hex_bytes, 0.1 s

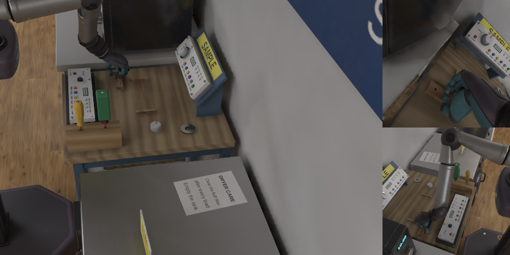R -244 1196 1712, 0 100 0, 98 0 21, 0, tips 17 35 106, 19 54 108, 7 44 69, -10 41 61, -21 40 56. Base. Camera 1209, 3 65 76, 100 -5 0

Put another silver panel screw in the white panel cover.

8037CE7A68047FD81DFFF800800800800800800800800800800800800800800800800800800
